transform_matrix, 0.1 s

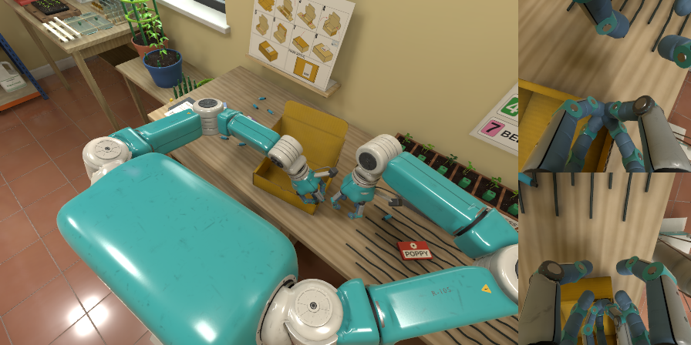R 392 -233 130, 1 0 -100, -68 73 0, 40, tips 0 -27 123, 26 0 123, 0 26 123, -26 0 123. L 397 -149 77, 21 -53 -82, -44 -80 40, 1, tips 0 7 117, 5 0 119, 0 -7 117, -3 0 116. Base. Camera -51 -229 733, 51 34 -79, 59 -81 3
right matrix: -0.733 -0.680 0.005 0.392 -0.680 0.733 0.000 -0.233 -0.004 -0.003 -1.000 0.130; gripper: 0.040; thumb: 0.000 -0.027 0.123; index: 0.026 0.000 0.123; middle: 0.000 0.026 0.123; ring: -0.026 0.000 0.123
left matrix: 0.872 -0.440 0.212 0.397 -0.276 -0.803 -0.529 -0.149 0.403 0.403 -0.822 0.077; gripper: 0.001; thumb: 0.000 0.007 0.117; index: 0.005 0.000 0.119; middle: 0.000 -0.007 0.117; ring: -0.003 0.000 0.116
base: 0.000 0.000 0.000

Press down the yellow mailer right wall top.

right matrix: -0.733 -0.680 0.004 0.392 -0.680 0.733 0.000 -0.232 -0.003 -0.002 -1.000 0.130; middle: 0.000 0.027 0.123
left matrix: 0.882 -0.429 0.195 0.396 -0.284 -0.814 -0.506 -0.146 0.376 0.391 -0.840 0.060; gripper: 0.000; thumb: 0.000 0.003 0.115; index: -0.008 0.000 0.113; middle: 0.000 0.002 0.112; ring: 0.003 0.000 0.114
